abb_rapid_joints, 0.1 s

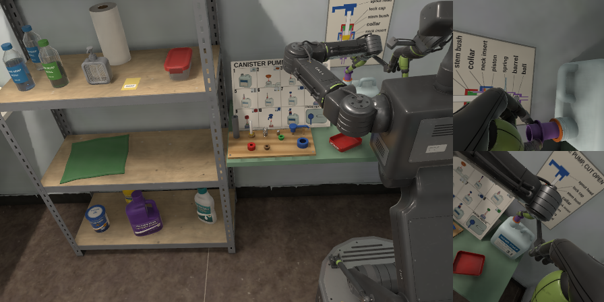R joints 126 15 -79 131 -84 98 -64, 281 2 1079, 0 0 -100, 100 0 0, 96, tips 15 -12 123, 21 106 124, 4 106 125, -13 107 122, -28 104 102. L joints 98 24 -97 101 46 -75 34, 572 61 965, 38 45 -81, -78 63 -1, 11, tips 16 -28 124, 16 -63 126, 7 -45 63, -10 -43 56, -22 -42 51. Torso joints 361. Base. Camera -793 560 1742, 76 3 -65, -4 -100 -9
T_ROB_R: MoveAbsJ [125.8,14.9,-79.2,131.0,-84.1,98.4,-63.5], vmax, fine, tool0;
T_ROB_R: g_MoveTo 96.0;
T_ROB_R: Set_thumb [15.0,-12.0,123.1];
T_ROB_R: Set_index [21.1,105.6,124.2];
T_ROB_R: Set_middle [4.0,106.3,125.3];
T_ROB_R: Set_ring [-12.5,106.7,121.6];
T_ROB_R: Set_little [-28.1,104.4,102.2];
T_ROB_L: MoveAbsJ [97.6,23.6,-96.9,101.0,45.7,-75.4,34.5], vmax, fine, tool0;
T_ROB_L: g_MoveTo 10.8;
T_ROB_L: Set_thumb [16.2,-28.2,124.3];
T_ROB_L: Set_index [16.4,-62.9,125.6];
T_ROB_L: Set_middle [6.6,-45.1,62.6];
T_ROB_L: Set_ring [-10.2,-43.2,56.0];
T_ROB_L: Set_little [-22.0,-41.9,50.5];
Set_torso [361.1];
Set_base [0.0,0.0,0.0];

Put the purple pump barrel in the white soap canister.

T_ROB_R: MoveAbsJ [125.8,14.9,-79.3,131.0,-84.1,98.4,-63.4], vmax, fine, tool0;
T_ROB_R: Set_thumb [14.9,-12.0,123.1];
T_ROB_L: MoveAbsJ [95.8,19.5,-97.7,97.9,43.9,-81.7,41.2], vmax, fine, tool0;
T_ROB_L: g_MoveTo 0.0;
T_ROB_L: Set_thumb [18.0,-45.3,119.4];
T_ROB_L: Set_index [18.4,-46.2,120.3];
T_ROB_L: Set_middle [6.5,-44.9,63.0];
T_ROB_L: Set_ring [-10.6,-42.6,55.6];
T_ROB_L: Set_little [-21.6,-42.0,50.4];
